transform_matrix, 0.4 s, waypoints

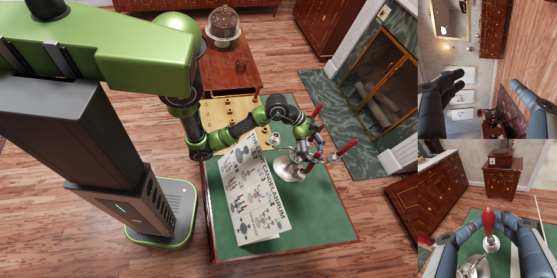R 46 -697 1145, -69 -49 -52, -57 82 -2, 11, tips 0 -13 145, 12 12 146, -12 17 146. L 501 326 1083, 95 24 -18, -17 -4 -98, 80, tips 0 49 146, 12 -48 147, -12 -48 147. Base. Camera -347 -345 1817, 53 5 -85, 12 -99 2
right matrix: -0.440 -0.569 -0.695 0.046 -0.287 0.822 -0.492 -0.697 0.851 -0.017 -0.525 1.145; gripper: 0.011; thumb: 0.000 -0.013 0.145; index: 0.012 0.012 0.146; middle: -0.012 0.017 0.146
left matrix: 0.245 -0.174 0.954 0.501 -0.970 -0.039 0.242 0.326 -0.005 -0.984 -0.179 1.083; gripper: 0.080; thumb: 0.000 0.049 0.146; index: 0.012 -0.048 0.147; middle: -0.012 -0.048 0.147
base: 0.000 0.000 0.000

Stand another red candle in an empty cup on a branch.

right matrix: -0.471 -0.562 -0.680 0.047 -0.306 0.827 -0.471 -0.697 0.827 -0.014 -0.561 1.139; gripper: 0.000; thumb: 0.000 -0.004 0.141; index: 0.012 0.006 0.144; middle: -0.012 0.005 0.142
left matrix: 0.245 -0.174 0.954 0.501 -0.970 -0.041 0.241 0.326 -0.003 -0.984 -0.179 1.083; index: 0.012 -0.048 0.146; middle: -0.012 -0.048 0.146
